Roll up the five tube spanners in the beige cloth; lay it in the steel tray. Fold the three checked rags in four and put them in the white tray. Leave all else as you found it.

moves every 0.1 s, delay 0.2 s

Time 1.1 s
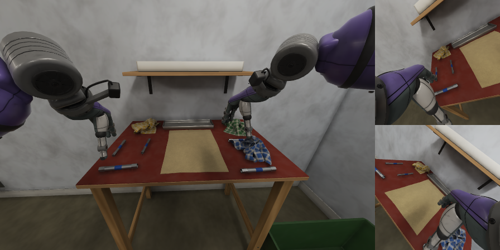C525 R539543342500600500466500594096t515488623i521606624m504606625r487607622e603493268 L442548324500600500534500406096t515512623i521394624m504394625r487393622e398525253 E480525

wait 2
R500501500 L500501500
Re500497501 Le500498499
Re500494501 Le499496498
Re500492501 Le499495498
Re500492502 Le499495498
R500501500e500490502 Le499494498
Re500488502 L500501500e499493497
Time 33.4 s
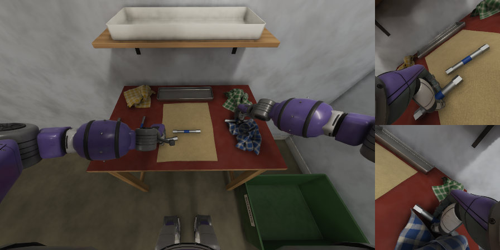C554 R570636357500600500500500600014t515530625i521559626m504559625r488557622e605552277 L468636326500600500503500400020t515474624i521438625m504440625r487443622e401561280 E500554

Lt500491499i500503500m500501499
Lt501488498i500505499m500502499
Lt500488498m500503499
Li500505499
Lm500504499
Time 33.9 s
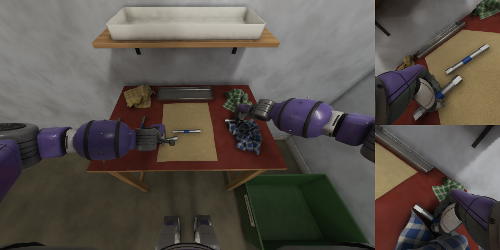C554 R570636357500600500500500600014t515530625i521559625m504559626r487556622e605552276 L468636326500600500503500400017t515472625i521439625m504441626r487442621e401561280 E500554

L500500500t500489497i499506498
R500499502 L500497500500501500500t500488497m501505498
R500496503 L501494501500502500500
R499493505 L506493502502504500500
R497491506 L512494502503504500500e505498506
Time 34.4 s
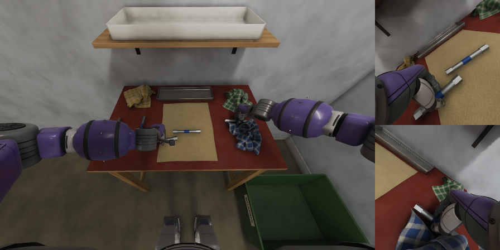C554 R570636357500600500500500600014t515530625i521560625m504559626r487556622e605552276 L468636326500600500503500400016t515472625i521439625m504441626r487442621e401560280 E500554

R494493507 L517496501503504500500
R492495507t499511497 L519497502503503500500
R490497505 L520500502503503500500
R489498504 L520500503504503499500
R487499502 L520499503504503499500
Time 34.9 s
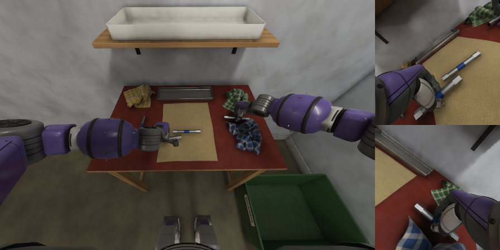C554 R567633360500600500500500600014t515530625i521560625m504559626r487556622e603551278 L474633327500600504497504400016t515472625i521439625m504442626r487442621e404561283 E500554

R487500501 L520499503504503500500
R487501500 L520499502504503500500e514504507
R487500500 L520499502504503499500e514504507
R486500500 L519499503505503499500
R486500500 L517501502505502500500
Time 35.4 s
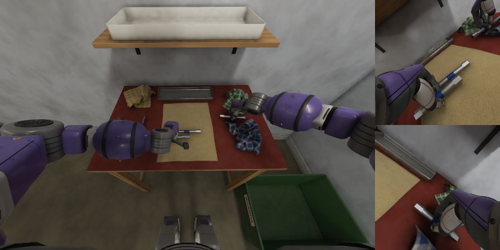C554 R561633361500600500500500600014t515530625i521560625m504559626r487556622e601552281 L485633329501599511491511401016t515472625i521439625m504442626r487442621e411564286 E500554

R486500500t498511497r500497499e494500506 L517500503506501500500
R487500500 L515501503507501499500
R487500500 L514502503507501499500
R488500499 L513501503507500499500
R489500499 L511500503506500499500
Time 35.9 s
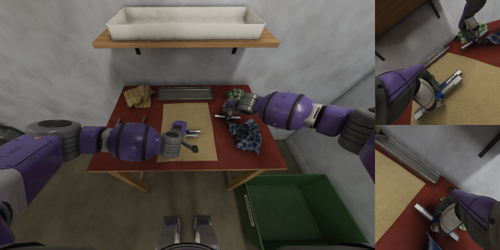C554 R554633362500600500500500600014t515530625i521560625m504559626r487555622e598553283 L494633331503598521488521403016t515472625i521439625m504442626r487442621e418568288 E500554

R492500500 L509500501504500499500
R496500500 L504500501
hold
hold
L500500500
